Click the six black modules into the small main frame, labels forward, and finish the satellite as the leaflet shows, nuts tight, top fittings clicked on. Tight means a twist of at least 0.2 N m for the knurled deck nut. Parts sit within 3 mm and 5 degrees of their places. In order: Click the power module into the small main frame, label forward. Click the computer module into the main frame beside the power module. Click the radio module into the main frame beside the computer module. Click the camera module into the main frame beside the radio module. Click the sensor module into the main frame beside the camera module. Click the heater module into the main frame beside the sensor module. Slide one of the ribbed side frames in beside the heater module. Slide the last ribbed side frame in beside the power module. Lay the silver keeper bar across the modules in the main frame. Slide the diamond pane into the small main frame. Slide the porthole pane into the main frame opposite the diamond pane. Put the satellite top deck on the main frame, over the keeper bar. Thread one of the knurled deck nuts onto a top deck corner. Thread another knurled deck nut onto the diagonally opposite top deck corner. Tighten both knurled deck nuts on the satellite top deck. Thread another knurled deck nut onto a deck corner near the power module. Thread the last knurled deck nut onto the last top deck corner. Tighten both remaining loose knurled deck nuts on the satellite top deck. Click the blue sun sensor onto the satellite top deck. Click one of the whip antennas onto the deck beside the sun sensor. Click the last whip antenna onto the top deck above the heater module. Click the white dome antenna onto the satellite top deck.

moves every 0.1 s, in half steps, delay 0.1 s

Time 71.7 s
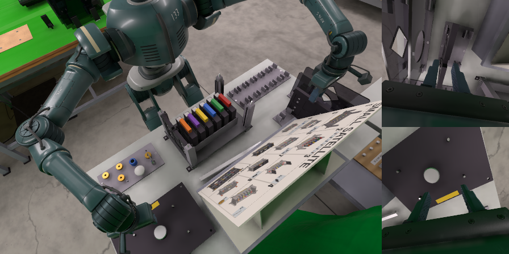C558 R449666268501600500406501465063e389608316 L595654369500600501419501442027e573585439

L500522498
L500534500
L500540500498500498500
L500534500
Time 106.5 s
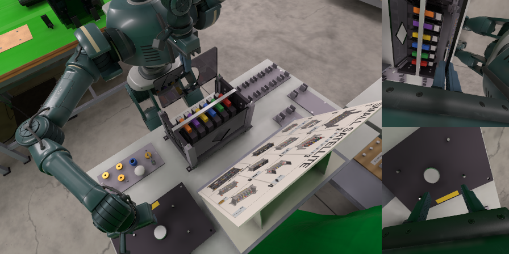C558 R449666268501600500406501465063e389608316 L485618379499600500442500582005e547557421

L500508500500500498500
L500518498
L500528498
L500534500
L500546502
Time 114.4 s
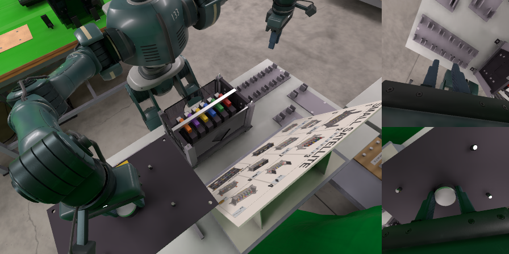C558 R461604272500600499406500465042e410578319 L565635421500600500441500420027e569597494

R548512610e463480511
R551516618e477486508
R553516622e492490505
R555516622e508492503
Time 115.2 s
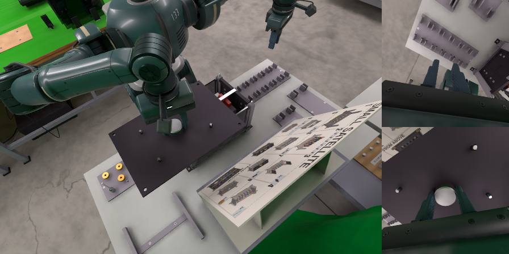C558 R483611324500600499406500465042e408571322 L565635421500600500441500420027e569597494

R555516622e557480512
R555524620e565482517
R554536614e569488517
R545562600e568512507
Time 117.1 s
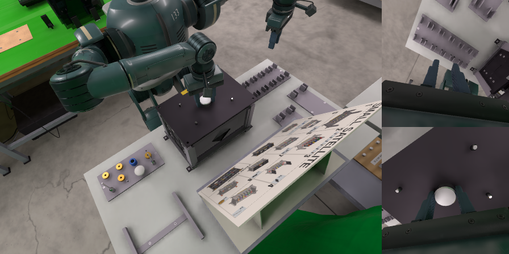C558 R498640362501600500406501465042e433576325 L565635421500600500441500420027e569597494

R500512500
R500512500
R500514500
R500516500
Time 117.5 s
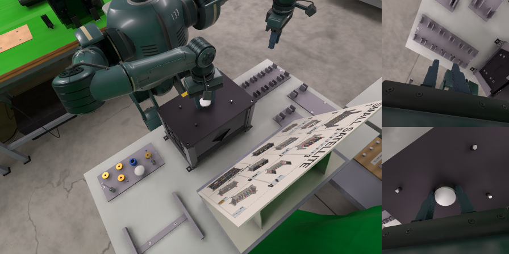C558 R498644362501600500406501465042e433577324 L565635421500600500441500420027e569597494

R500516500e504498502
R500508500e502496502
hold
hold
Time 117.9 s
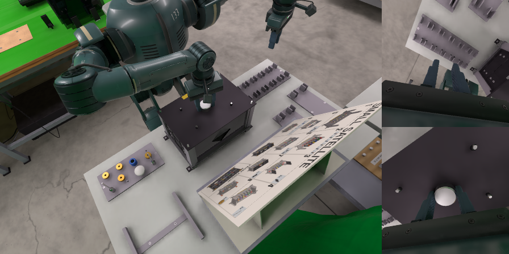C558 R498647362501600501406501465042e434578324 L565635421500600500441500420027e569597494

R500504500498500500514
R500504500498500500510
hold
hold
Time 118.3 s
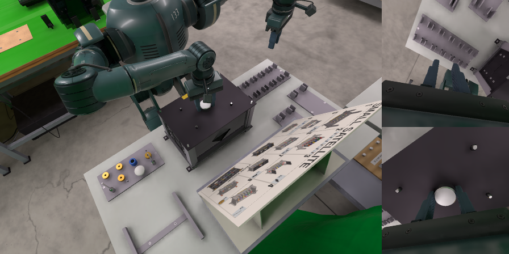C558 R498647362501600500406501465042e434578324 L565635421500600500441500420027e569597494

hold
hold
R500498500
R500488500
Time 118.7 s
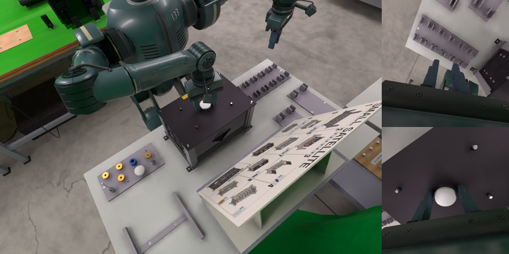C558 R498647362501600500406501465052e434578324 L565635421500600500441500420027e569597494

R500472500
R498446500500502500500
R490426497
R465426487500506500500
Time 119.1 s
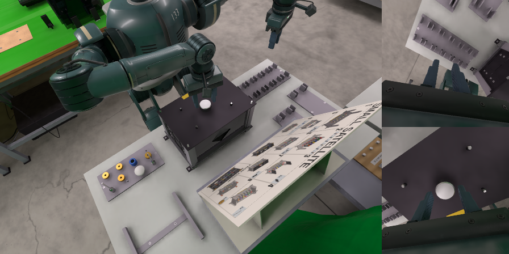C558 R497636362501600500406501466052e431574325 L565635421500600500441500420027e569597494

R438444475500510500500
R414482463502516500500e407494485
R403518461502518500500
R397538458500518502500
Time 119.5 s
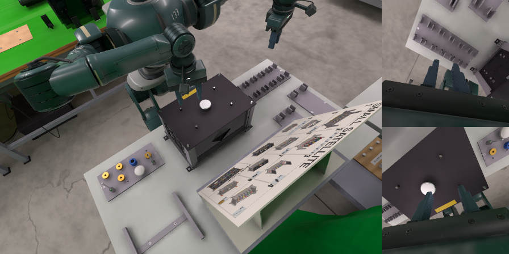C558 R481632355501600500403501476052e412573322 L565635421500600500441500420027e569597494

R393542456500518502500
R393544458500520502500
R395550458500520500500e379546511
R401560460500516500500
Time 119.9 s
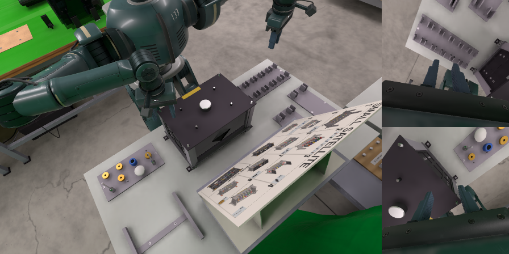C558 R459641345501600500401501490052e387582321 L565635421500600500441500420027e569597494

R409570463500516502500
R422586468500514502500
R436598473500512502500
R453608482500508502500
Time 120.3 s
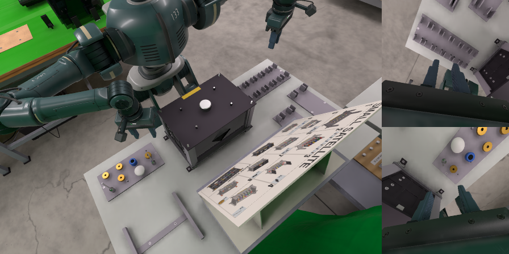C558 R442659337501600500400501500052e367596326 L565635421500600500441500420027e569597494

R469610488
R482594493498502500500e500524500
R492574497
R498548500
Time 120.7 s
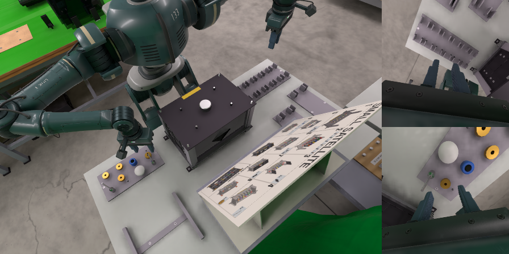C558 R438677336501600500400501502052e365602327 L565635421500600500441500420027e569597494

R500530500
R500516498
R500508498
R500504500
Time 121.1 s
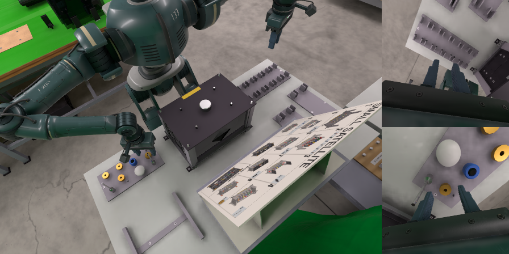C558 R438683335501600499400501502052e367604326 L565635421500600500441500420027e569597494

hold
hold
hold
R500508500
R500516500502500500500
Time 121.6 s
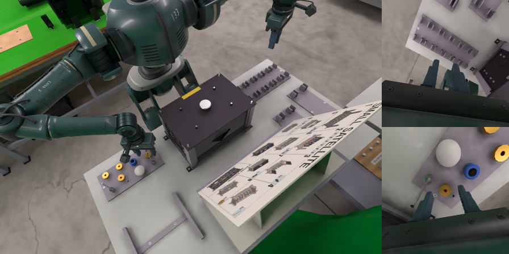C558 R438684336501600499400501502052e367604325 L565635421500600500441500420027e569597494

R500522500
R500520500
R500512500
hold
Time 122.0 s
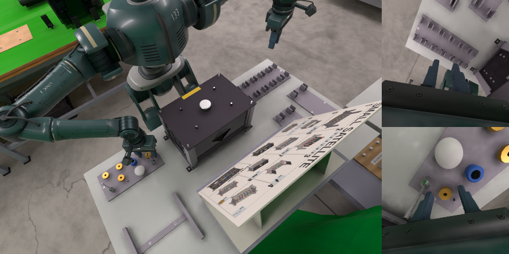C558 R438688336501600500400501502052e368605325 L565635421500600500441500420027e569597494

hold
R500500502500500498460
R500500500500500498460
R500500500500500500460
R500500500500500500463
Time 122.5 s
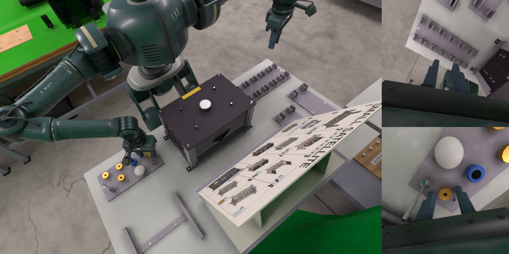C558 R438688336502600500400502502033e368605325 L565635421500600500441500420027e569597494

hold
hold
R500498500
R500488500
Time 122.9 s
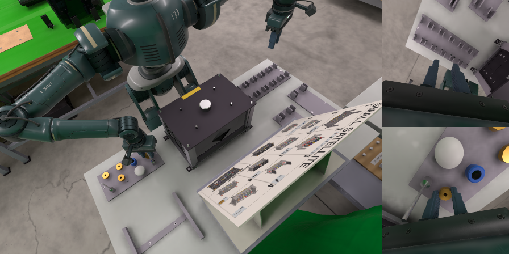C558 R438688336502600500400502502025e367605325 L565635421500600500441500420027e569597494

R500470500
R502442500
R502416500
R502392500
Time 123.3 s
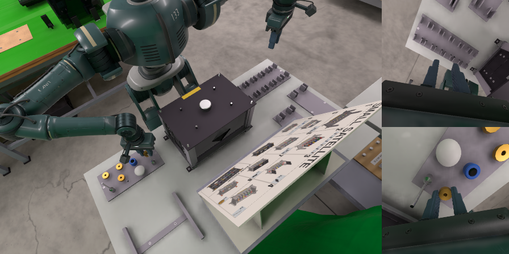C558 R438679336502600500400502502025e364602327 L565635421500600500441500420027e569597494

R504380500e493464512
R516376503500492502500e510454499
R533380509500484502500e533450484
R557396514500474502500e562438473
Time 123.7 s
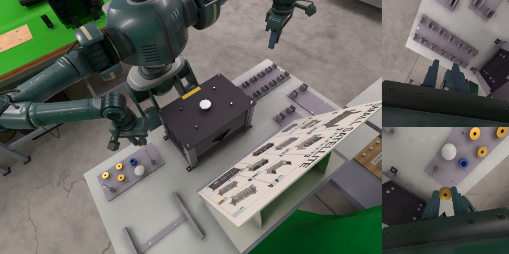C558 R440654336501600499400501498025e365594327 L565635421500600500441500420027e569597494

R579416520500464500500
R597444523500456500500
R606466526500450500500
R610486528500448500500e624462477
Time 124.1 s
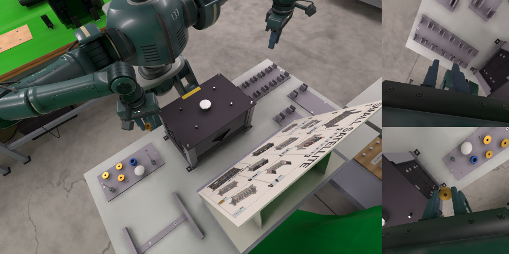C558 R457638341500600499404500471025e387582321 L565635421500600500441500420027e569597494

R612496528500448498500e621474485
R612502528500446498500e621486493
R612502526500446500500e620494501
R612502526500448500500e618500509
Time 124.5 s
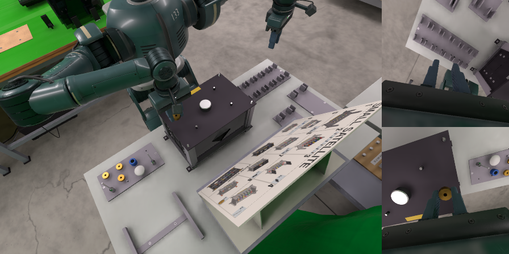C558 R480637348500600500423500436025e414578320 L565635421500600500441500420027e569597494

R612500528500448498500e613504517
R612502528500446498500e608510524
R612502526500446498500e606514532
R612500526498446498500
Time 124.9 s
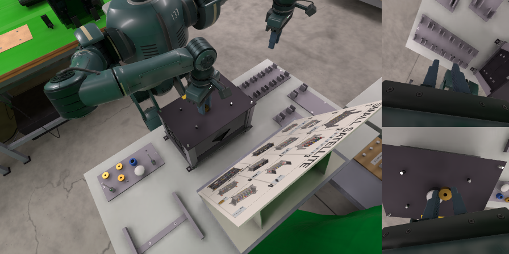C558 R501637354500600501448500414025e432578323 L565635421500600500441500420027e569597494

R612500526498448498500
R610500524500450498500
R601502522500452498500
R583504518498460498500
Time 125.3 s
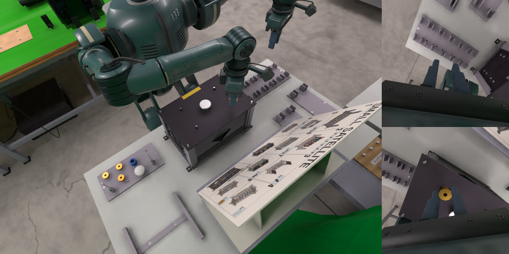C558 R527637361500600501489501401025e458584337 L565635421500600500441500420027e569597494

R561506513498470498500
R536512505498484498500
R516518499
R504516498500498500500
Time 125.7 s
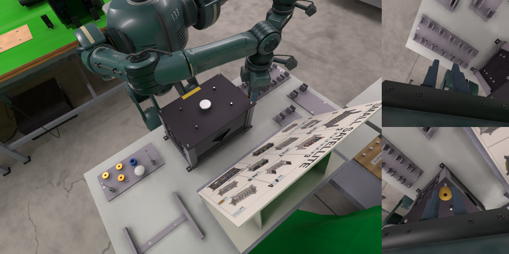C558 R538639365501600500508500400025e465587343 L565635421500600500441500420027e569597494

R500510498
R500506498500500500500
hold
R500500500
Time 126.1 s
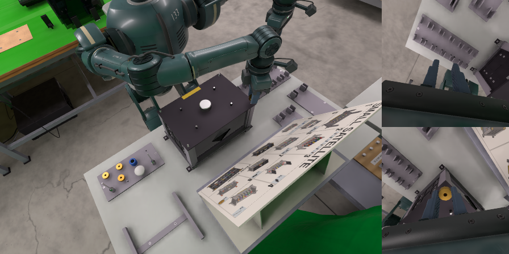C558 R538641364501600501508500400025e465588343 L565635421500600500441500420027e569597494

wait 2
R498504500500496500500
R498508500500492500500
R498514500
R500514500
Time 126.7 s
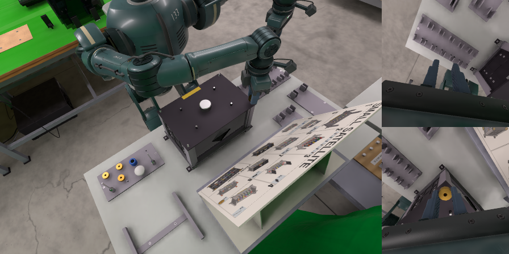C558 R538643364501600501511500401025e465589343 L565635421500600500441500420027e569597494

R500514500
R500512500500502500500
R500506500500522500500
R500504500500548500500
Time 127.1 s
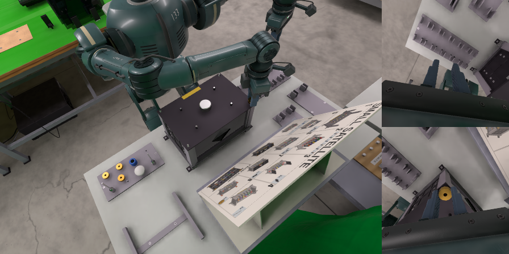C558 R538645364501600501511501401025e465590342 L565635421500600500441500420027e569597494

R500504500500578500500e500488504
R500504500500602500500
R500504500500612500500
R500504500500614500500
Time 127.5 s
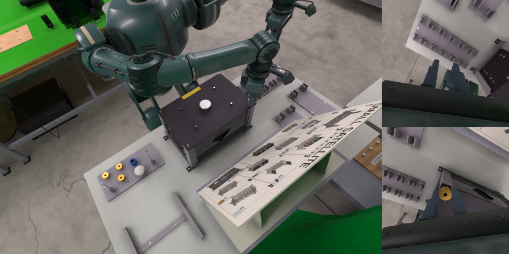C558 R538645364501600501451501413025e465587343 L565635421500600500441500420027e569597494

R500504500500616500500
R500504500500614500500
R500502500500614500500e500484506
R500502500500614500500
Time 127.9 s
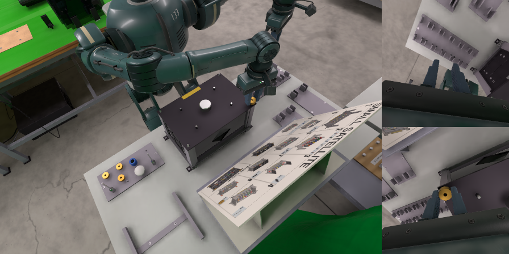C558 R538645364500600501403501477025e465584344 L565635421500600500441500420027e569597494

R500502500500614500500
R500502500500614500500
R500502500500614500500e499480510
R500502500500614500500
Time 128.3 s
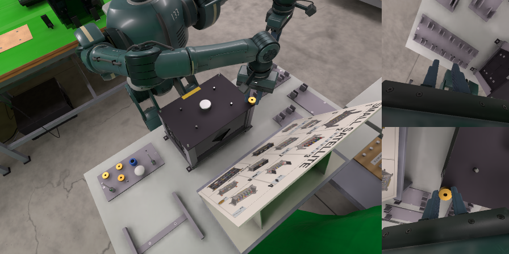C558 R538645364500600501418500558025e465581346 L565635421500600500441500420027e569597494

R500502500500612500500
R500502500500614500500
R500500500500614500500
R500500500500612500500e501478516
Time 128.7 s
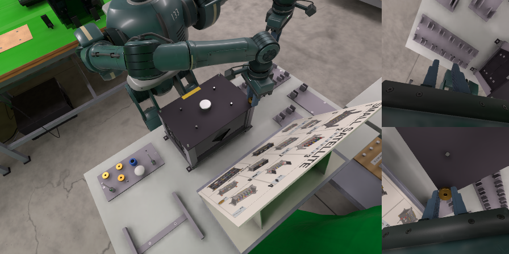C558 R538645364500600501488499599025e465577348 L565635421500600500441500420027e569597494

R500500500500612500500
R500500500500614500500
R500500500500614500500
R500500500500612500500e501490510
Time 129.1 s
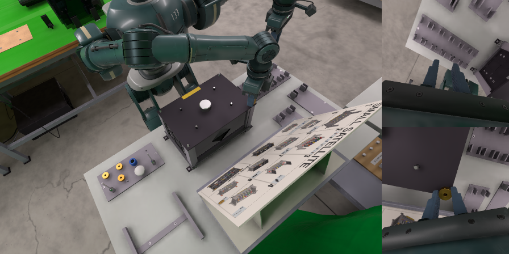C558 R538645364500600501565499576025e465573351 L565635421500600500441500420027e569597494

R500500500500612500500e502496504
R500500500500614500500e500500500
R500500500500614500500
R502500500500614500500e500500500
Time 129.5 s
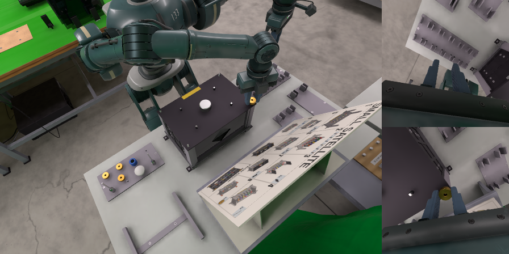C558 R538646364501600501600499504025e465572352 L565635421500600500441500420027e569597494

R502500500500614500500
R502498500502608500500
R502498500500590500500
R502498500500566500500
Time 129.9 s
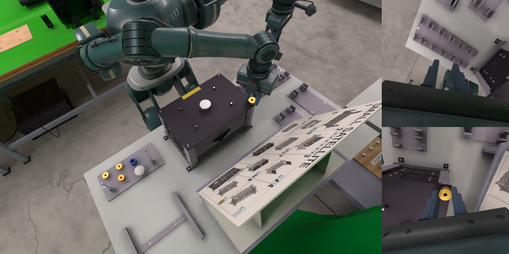C558 R538646364500600501578500437025e466571353 L565635421500600500441500420027e569597494

R502498500500536498500
hold
hold
R502498500500500500500
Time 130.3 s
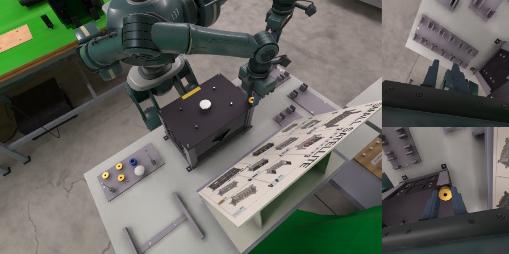C558 R538646364500600501555500416025e466570355 L565635421500600500441500420027e569597494

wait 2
R502498500500500498516
hold
R500500500500500500500
hold
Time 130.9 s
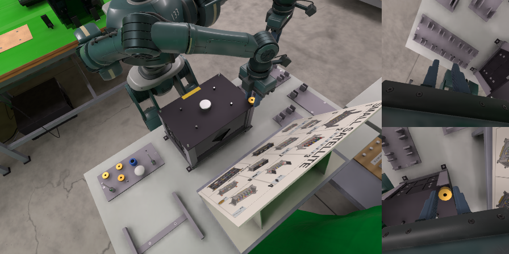C558 R538645364501600501554500416037e466569355 L565635421500600500441500420027e569597494

R500498500
R500486500
R498470500500498500500
R484448497500488500500
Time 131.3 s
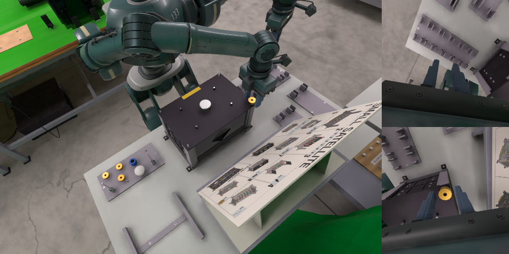C558 R538644364501600501554500416041e465568355 L565635421500600500441500420027e569597494

R469436492500476500500
R443450484500458500500
R422480476500440500500
R408502473500430502500
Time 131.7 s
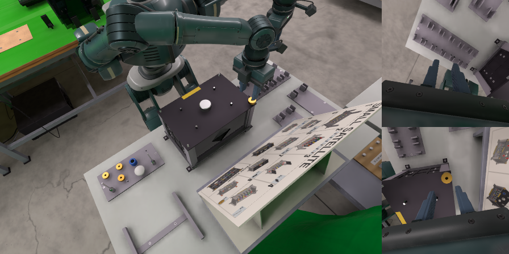C558 R529633362501600500572500431041e454561349 L565635421500600500441500420027e569597494

R404512473500426502500
R402516473500426502500
R402518471500426500500
R402516473500426502500
